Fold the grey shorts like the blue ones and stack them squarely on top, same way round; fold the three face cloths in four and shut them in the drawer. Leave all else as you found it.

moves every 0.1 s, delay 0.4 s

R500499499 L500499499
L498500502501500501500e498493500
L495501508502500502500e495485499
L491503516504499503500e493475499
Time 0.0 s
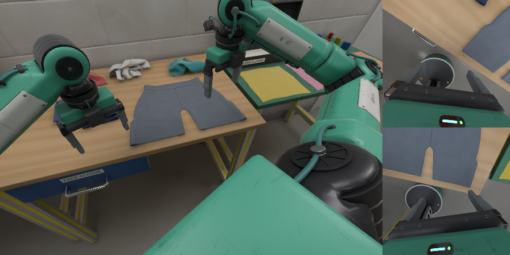C548 R525584367500600499576500566110e608568351 L444595324500600500575500566110e386578263 E460547

L487504524506498505500e494468500
L484505530507498506500e498468502
L483505533508498507500e503478504
Re500499500 L482506535509498507500e506488506
L482507535509499507500
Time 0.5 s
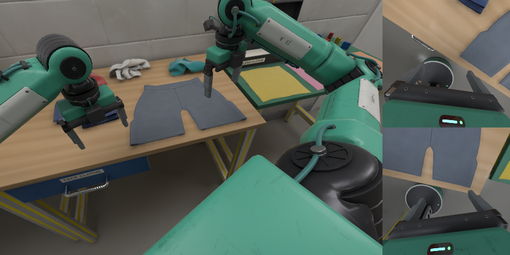C548 R526584367501600499576500566110e608568351 L442596329497600503575500567110e385572263 E460547

L482507535509499508500
L482505535509498508500
L483505533508498507500
L484505531508498507500
R500499498 L487504526507499506500
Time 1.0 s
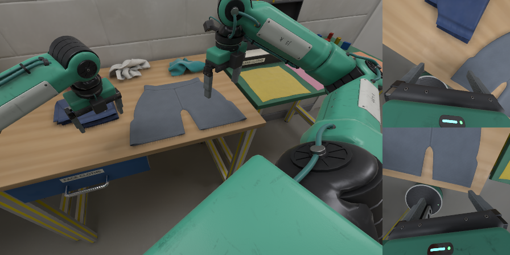C548 R526584367500600499576500566110e608568351 L432600348483597517572501569110e386562265 E460547

L491502519505499504500
L495501510503499502500
L498500503502500501500
hold
hold
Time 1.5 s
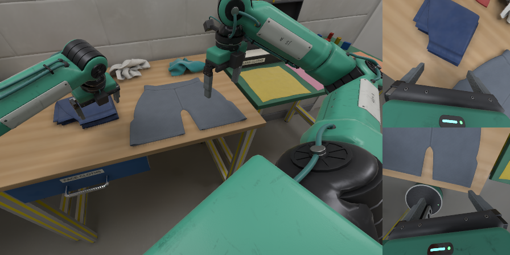C548 R526584366500600499576500566110e608568351 L424603364471592528570501571110e391562269 E460547

L500499499
hold
R500497499 L500497499e502495502
R500492499e498495501 L500492498e501490501
R500485498e499488501 L500485498e501486501
R500479498e497485502 L500479498e502484501
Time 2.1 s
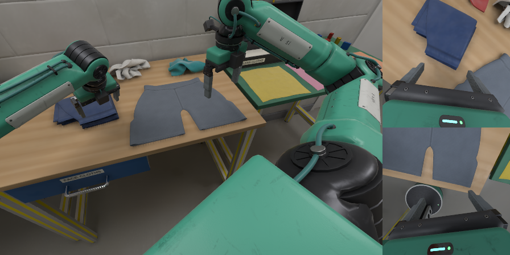C548 R526584366500600499576500566110e608568351 L423604366470591529570500572110e392562270 E460547

R500474498e496482502 L500474499e501479502
R499475499e497479502 L500474499e502477501
R500476499e499478501 L500476498e502478501
R500479498e499481501 L500479498e502482501
R500482498e498484500 L500482499e502485501
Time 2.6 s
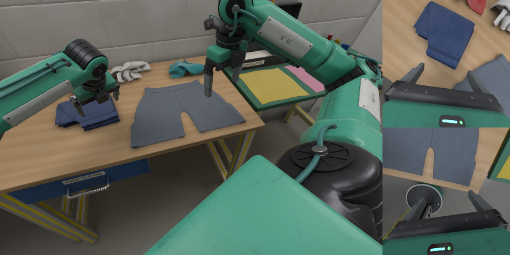C548 R526583366501600499576500566110e607568352 L423603366470591529570500572110e392561270 E460547

R500481499e499484500 L500482499e501482502
R500479499e499481500 L500479499e501480501
R500478498e499479500 L500478498e502480500
R500477498e499479501 L500477498e502480501
R500480499e499482501 L499480498e502482501
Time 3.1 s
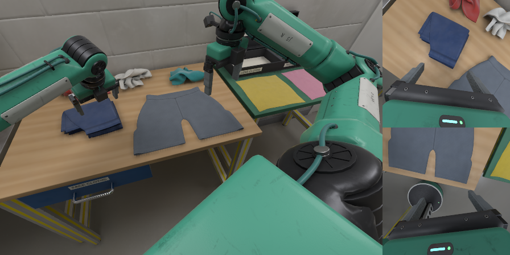C548 R526582366500600499576500566110e607568352 L423601366470591529570500572110e392560270 E460547

R500483499e499486501 L499483499e502485501
R500484498e498488500 L500485499e501485502
R500483498e498484500 L500482498e502484501
R500481498e500480500 L500480498e501481501
R499482498e500482500 L500483498e502483501
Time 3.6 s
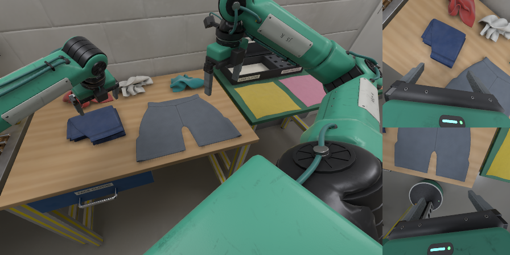C548 R526582366500600499576500566110e607567352 L423601366470591530570500572110e392559270 E460547

R500488498e501486499 L500489498e502488501
Re501493499
hold
hold
hold
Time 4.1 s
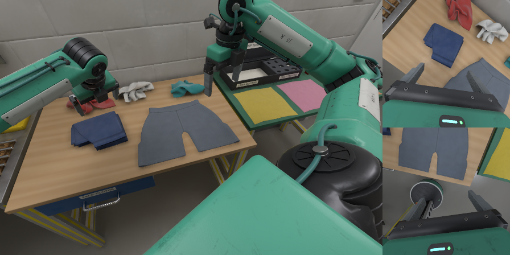C548 R526583366500600499576500566110e607568352 L423602366470591529570500572110e392560270 E460547

hold
B501499499
B507495491
B518488479
B529480467
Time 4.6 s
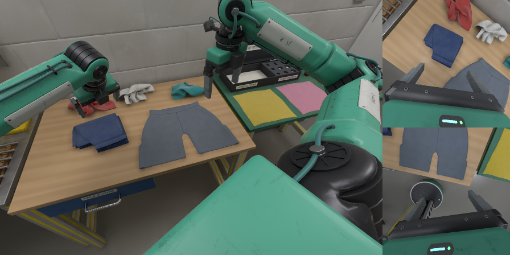C548 R526585366500600499576500566110e608568351 L423604366470591529570500572110e392561270 E460547

B538473456
R500501503 B544467447
B548463441
B550461438
B550463440
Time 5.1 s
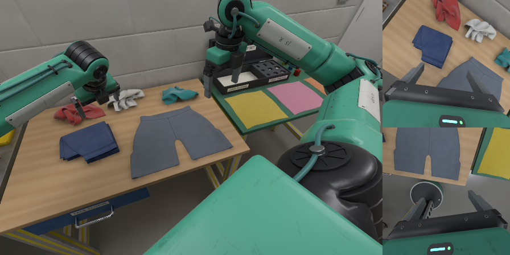C548 R526584367501600499576500566110e606569352 L423604367470591530570500572110e392562267 E460547

B547465443
B541469450
B534475459
B525483471
L499497496 B514491483
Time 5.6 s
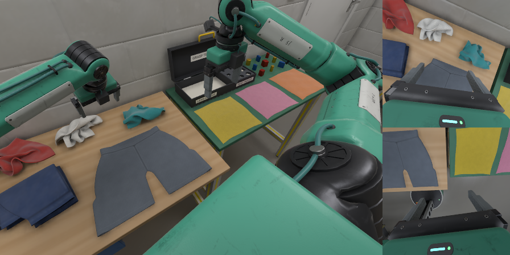C548 R526585366500600499576500565110e606568349 L423604366470591529570500572110e392561264 E460547

hold
hold
hold
hold
hold
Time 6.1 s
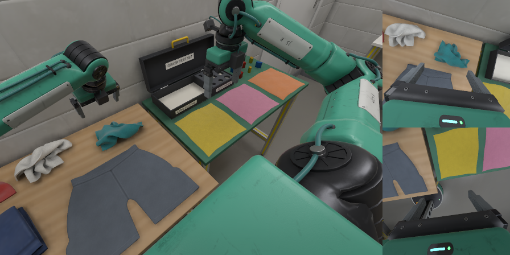C548 R525585365500600499576501566110e607568349 L423604365470591529570500572110e392561268 E460547

L500499500 E508502
R500498497 E531507
E564514
E597521
E620526
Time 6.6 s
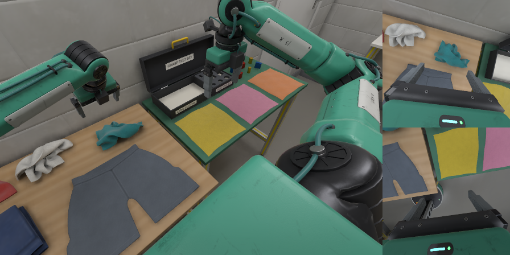C548 R526585366500600499576500565110e608568351 L423604366470591529570500572110e392561270 E460547

E626528
E615526
L499499498 E588520
hold
hold
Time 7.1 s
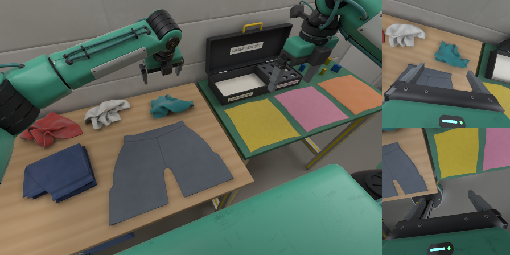C553 R579583347500600499596500529110e648567299 L485602388484591539593500537110e418559312 E483552

hold
hold
hold
hold
hold
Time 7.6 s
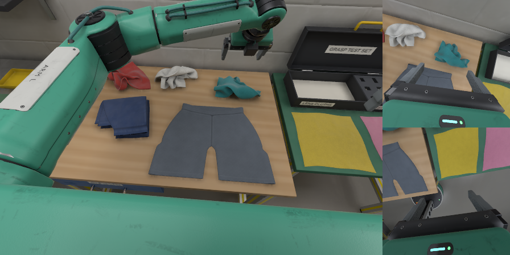C558 R616581312500600499600500493110e664565243 L544600385500591542600500501110e454558338 E505557

R491502497500500500497e500499502 L500499497499500500497
R482506494500500500490e500499503 L502500494498500500490
R472512491e499502507 L505502492496501500500
R465517490500500500492e499507510 L507503490494501500492
R462520489e498505513 L508506489493501500500
R460523488501500500491 L508509489493501500491
R461524488 L507512488493502500500
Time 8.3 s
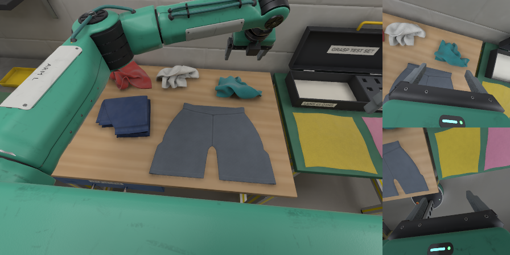C558 R614582310500600499600500492100e664564242 L545600384500591541600500500100e455558338 E505557

R463526489500500501492 L507513489494502500492
R466527490 L506516490493501501500
R469527490500500500492 L506517491493501501492
R472528491 L506519490493502500500
R474529492500500500492 L504520491493502500492
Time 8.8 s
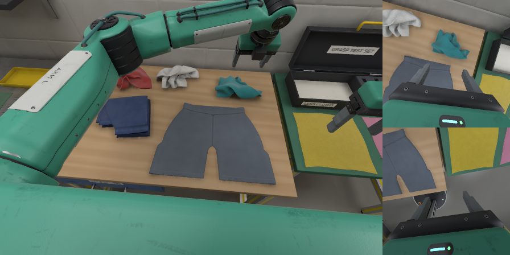C558 R594594305500600500600500492083e662568250 L550605378501596529600500498083e460561337 E505557

R477529494 L503521492493501500500
R481529495501500501491 L504523493493501500491
R484531495 L503524494493501500500
R487532495500500500492 L502524494494501500492e509510496
R490532497500500500500 L501524495494501500500
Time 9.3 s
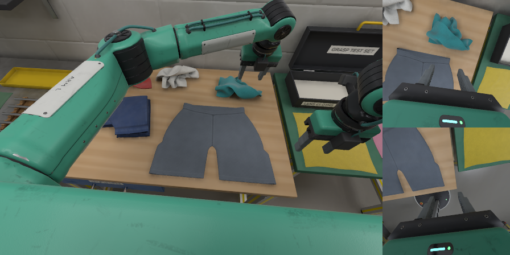C558 R579610300501600500600499492059e657580260 L553615374500599517600501495059e465567336 E505557

R493532498 L499525496494502500500
R496533499 L499529497495501500500
R498534500 L499531499
R499535500 L499534499
R499533499 L499533499
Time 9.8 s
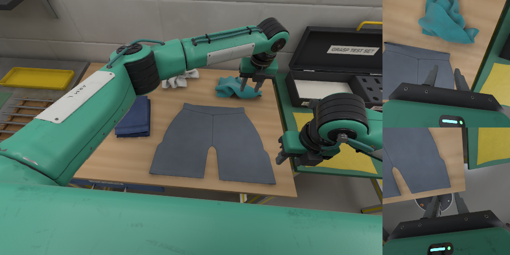C558 R571627298500600500600500492042e653590261 L555628371500600504600500493042e469574334 E505557

R499526499 L499527499
R499517500 L499519499
R499509500 L498510499
L498503499
hold
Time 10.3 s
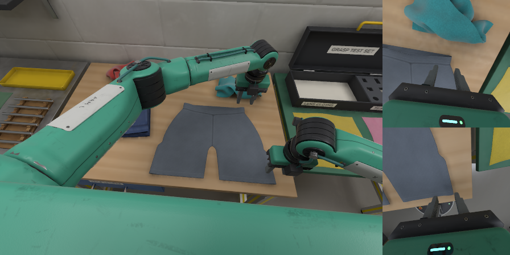C558 R571646298501600500600499492042e652596257 L555645371500600500600500492042e472583331 E505557

R499498499
hold
hold
R499498499 L499498498
L499497498
hold
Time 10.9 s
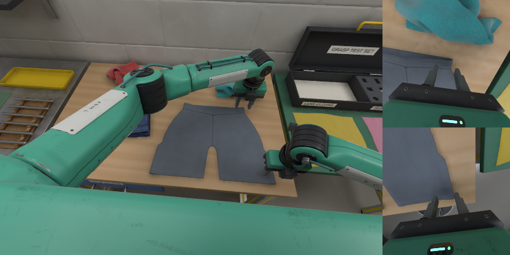C558 R571651298500600500600500492042e652597255 L555651371500600500600500492042e472586329 E505557

hold
R499499499
hold
R498501497 L497502498
R497506495 L496507497
R497510494 L494510497
R497512494 L494511497e498503500
R497509494 L495509497
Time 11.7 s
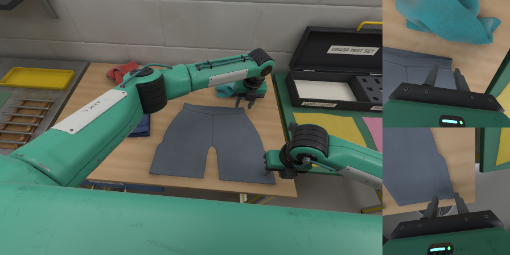C558 R571651298500600500600500492042e652597255 L555651371500600500600500492042e472586330 E505557

hold
hold
hold
R499500500 L499499499
R499501500 L499501499
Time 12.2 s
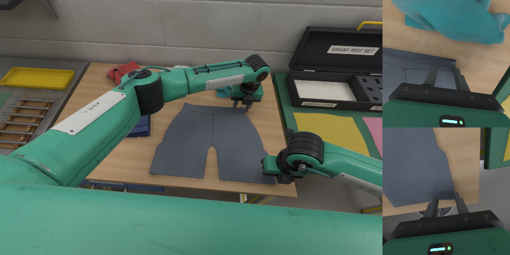C558 R570655296501600500600499492042e652599254 L553656370500600500600500492042e470587330 E505557

R499502499 L499502499
R500502499 L499502499
R500502499 L499501499
R499503500 L499502499
R499503500 L500502499
R499502499 L500502499
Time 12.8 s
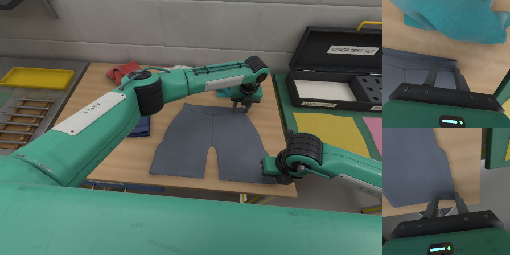C558 R569656295501600500600499492042e652600254 L553657370500600500600500492042e470588329 E505557

R499502499 L499501499
R499502499 L499501499
R499502499 L499502499
R499502499 L499502499
R500502500 L499502499
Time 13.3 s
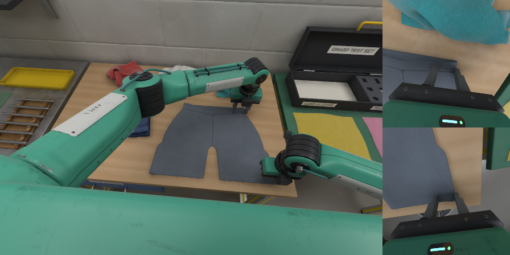C558 R570658296501600500600499492042e652600253 L553658370500600500600500492042e471589329 E505557

R499498499 L499499499
R499497499
hold
hold
hold
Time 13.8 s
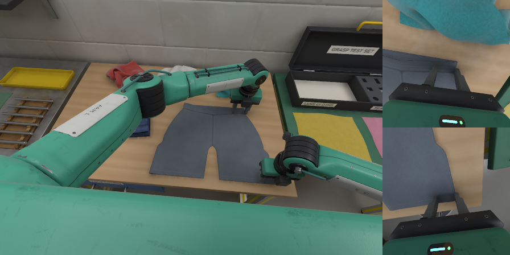C558 R570660296501600500600499492042e651600253 L553659370500600500600500492042e471589329 E505557

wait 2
R499500500 L499501499
R499502500
R499502499 L499501499
R500502499
R500502499 L499502499
R499502499
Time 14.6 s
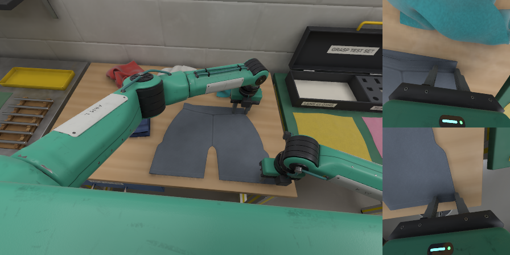C558 R570659296501600500600499492042e651600253 L553659370500600500600500492042e471589329 E505557

R499502499
hold
hold
R499502499500500500493 L499502499500500500493
R498502499 L498502499
R497501499500500500490 L497502499500500499490
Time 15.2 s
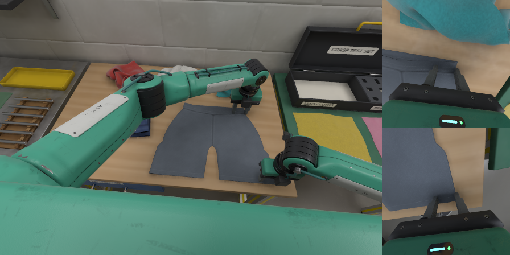C558 R570660296500600500600500492042e651601253 L553659370500600500600500492042e471589329 E505557

R497501500 L496502500500500499495
R497502500500500500493 L496502500500500499492
R496502499 L496502500
R497501499500500500496 L496502500500500500495
R496502499 L495502500
R496502499500500499493 L495502500500500500494
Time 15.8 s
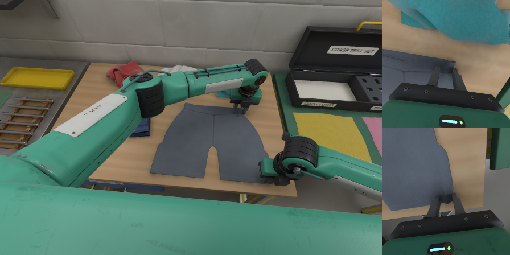C558 R569660296500600500600500492031e651601254 L553659370500600500600500492030e471589329 E505557

R496501499 L495502500
R496502499499500500495 L495502500500500500495
R496502499 L494502500
R496501499500500500497 L494503500500500500495
R496501500 L495503500
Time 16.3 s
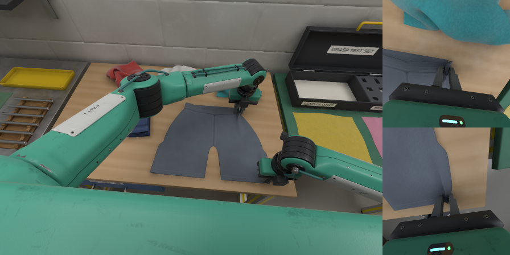C558 R568660296500600501600501492015e650602255 L552659370500600500600500492015e469590330 E505557

R496502499 L495503501
R496502499 L494502501
R496502499
L495503500
R498501499
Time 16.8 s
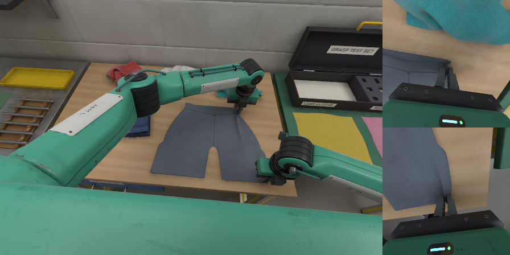C558 R566660296500600501600500492007e649603256 L550659370501600500600499492008e467590330 E505557

L497502500
R498502499
hold
hold
hold
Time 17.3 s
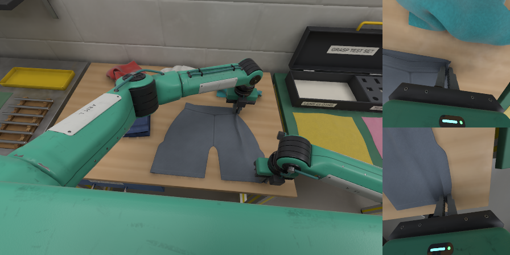C558 R566660296500600501600500492007e649604256 L549659370501600500600499492008e466590330 E505557

R499497498 L497500501
R498492498499501499500 L497498501500499499500
R497485498499501497500 L496494500500499498500
R496479498499500497500 L495489500500500497500
R495475499500500496500 L496486500500500496500
R493474499500500496500 L495486500500500495500
R491474500499500496500e490498526 L495486500500500495500
R489474500499500496500e490493532 L493486500499500495500
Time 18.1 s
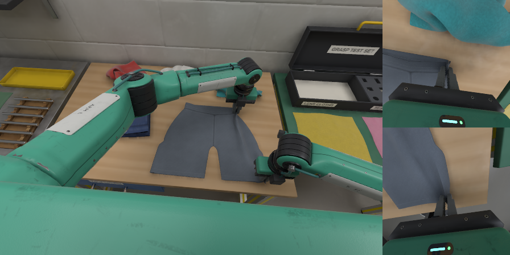C558 R565657296502600500600498491007e648604258 L549658370502600500600498493007e464590330 E505557

R487475500499500496500e488490536 L493487500499500495500
R485477500500500496500e486489537 L491488500500500495500
R483478500500500496500e483488538 L491488500500500495500
R481479500499500496500e480487539 L490488500500500495500
R480481500499500496500e477485539 L490489500500500496500
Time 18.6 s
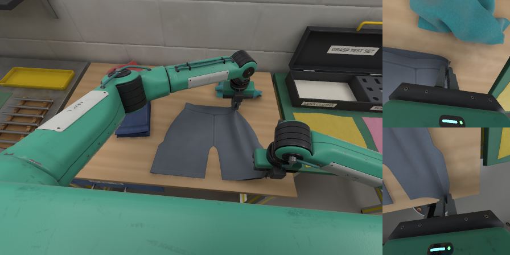C558 R561644296508600499599492491007e644603270 L547651370510599499599490492007e456589332 E505557

R480482501499500496500e477484537 L489490500499500496500
R479483501499500497500e476482535 L489491500499500495500
R477484501499500497500e474480535 L488491500500500495500
R476485500500500496500e472479535 L487492500500500496500
R476487500500500496500e470478532 L487493500500500496500
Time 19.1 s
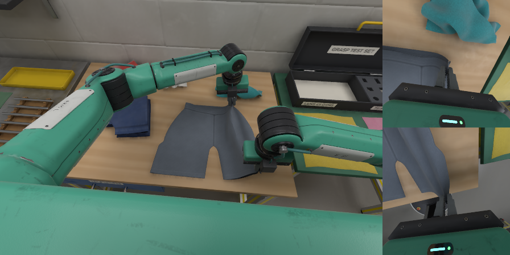C558 R553632297515599499598485491007e634597290 L543645370519598499598481493007e447589334 E505557

R475489501499500497500e470477529 L488493500499500495500
R474491501499500497500e470476527 L487494501499500495500
R474492501499500497500e468476524 L486496501500500496500
R474493501499500497500e468473522 L486496500500500496500
R473494501500500497500e468472521 L486496500500500496500
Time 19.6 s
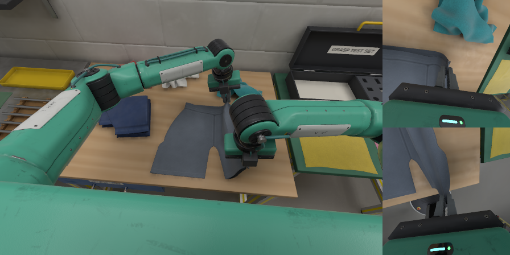C558 R541625298522598498597478491006e619586308 L537641371527596498596473493006e437590333 E505557

R473495501500500497500e467473518 L487497500500500495500
R473497501499500497500e467476515 L487498500500500495500
R474499501499500497500e465476512 L487499500500500496500
R475501501500500497500e466477510 L488499500499500496500
R478501501500500497500e470478508 L489500501499500496500
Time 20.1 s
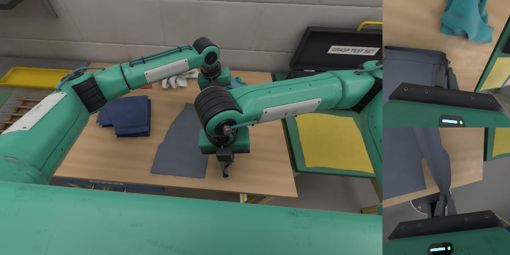C558 R527621299528596497596472492006e602572321 L530639371535594497594465493006e428592332 E505557

R483501500e478481505 L491500500500500497500
R488501500500500499500e484487503 L494501500
R494500499e492494502 L498499500500500499500
Re498499500
L500499499
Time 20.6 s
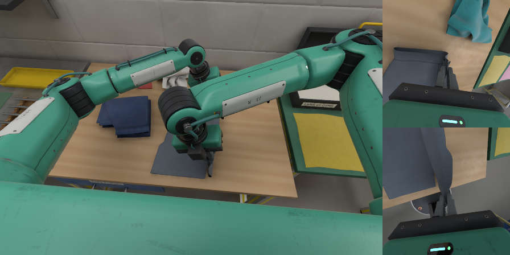C558 R515621300533594497594467492006e583560328 L524639371542591497591458493006e419595329 E505557

hold
hold
hold
R496500499e494496500 L499499499500500499500
R491501499500499499500e486492501 L496500499500500497500
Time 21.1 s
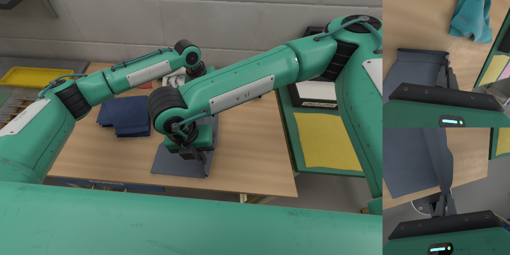C558 R511621300535594497593465492006e579555329 L522639372544590496590456493006e417595328 E505557

R485503499499499498500e480487502 L493500500500500496500
R481505499499500497500e475491502 L490501500500500494500
R478506500500500497500e471500501 L490501500500500493500
R477509500500500497500 L490503500500500493500e485509491
R478510501500500497500 L491502500500500493500
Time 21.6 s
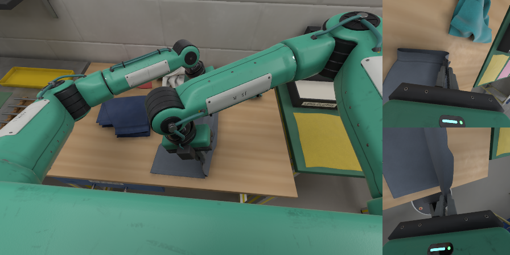C558 R509621300535594497593465492006e576553329 L521639372545589496589454493006e415595328 E505557

R480510501500500497500 L490503501500500493500
R480514499500499497500 L490507499499500494500
R480515500499499497500 L491506501500500495500
R482516500499500497500 L492507500500500495500
R483517500500500497500 L492508500500499495500
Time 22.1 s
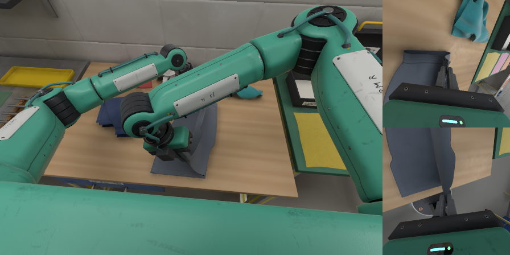C558 R498626301541591496591459493006e561553329 L516640372556583496583444493006e408599323 E505557

R484519500500500497500 L493509500500499495500
R486520500500500497500 L494509500500500495500
R487521499500500497500 L494509500500500495500
R489522499500500497500 L495510500499500495500
R491523499500500497500 L496510500500500495500
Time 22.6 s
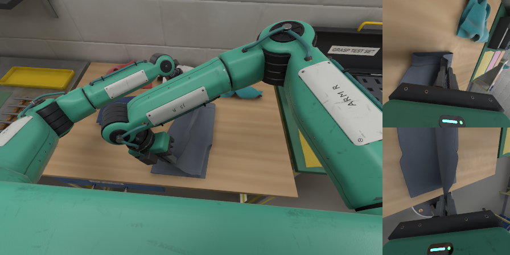C558 R487634302547588496588453494006e547559328 L510644372564577495577436494006e402604318 E505557

R493523499500500497500 L498510500500500495500
R495522499499500497500e489525493 L499510500500500495490
R497521498499500497500e491526493 L500510499499500495500
R499517498 L501507500500499496500
R500512498500500499500 L502504499500499497500
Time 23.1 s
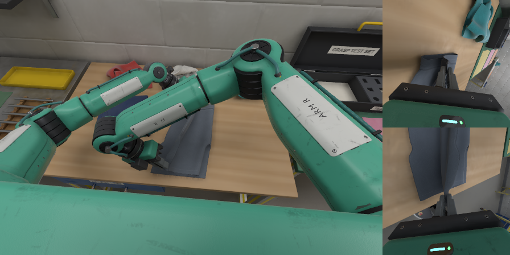C558 R481646303553585496585447493006e536566325 L507650373571570494570429494006e400609313 E505557

R500506498 L501501499
R500502498
L502499500
hold
R501499498
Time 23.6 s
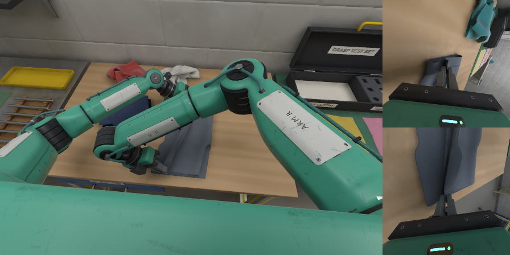C558 R479656303557582495582443494006e532575322 L506654373576565494565424495005e400613310 E505557

R503495498500500501500 L502497499500500501500
R506490498500500502500 L503495499500500502500
R509484498500500503500 L505493499501500503500
R512479498500500503500 L507491499501500504500
R515477499500500503500 L508489499501500505500
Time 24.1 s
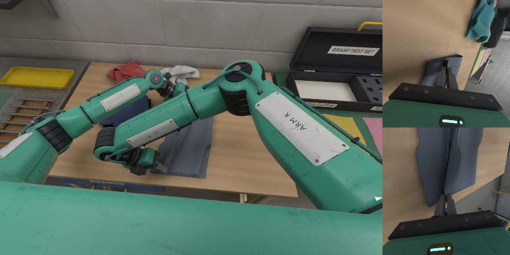C558 R479656303557582495582443494006e532575322 L506655373576565494564424495005e400614310 E505557

R516476498500500503500 L509489498501500506500
R517477498500500504500 L509490498501500506500
R518478498500500504500 L509490498500500506500
R520479498501501503500 L510490498500500506500e508488512
R520480497501501503500 L511491498501500506500
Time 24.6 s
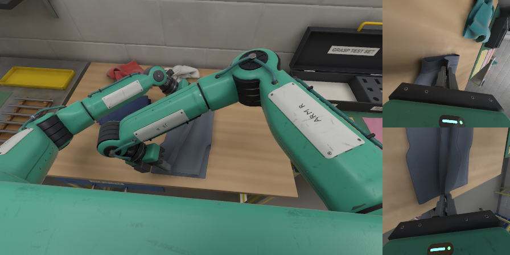C558 R484648302553584496584447494006e539570325 L508651373572569494569428494005e401611313 E505557

R520482497500500504500 L510491499501500505500
R521483497500500504500e524479503 L511491498501500505500
R525483497500500503500e525470502 L513491497500500506500e508496505
R529483497500500503500e531474501 L516490497501500506500e518490512
R532484497500500504500 L518491497501500507500
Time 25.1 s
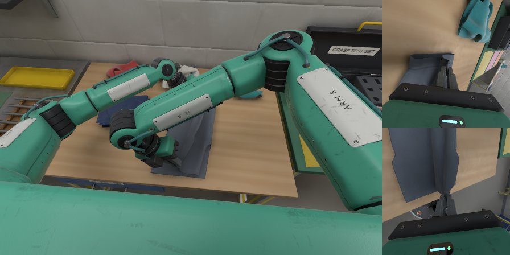C558 R493637302547588496588453493006e552562328 L513647372564576495576436494005e404605318 E505557

R532485496500500504500 L519490498501500506500
R530487496500500504500 L517493498500500506500
R525489497501500504500 L514493498500500506500
R518492497501500503500 L510495498501500505500
R509496498 L505497499501500503500
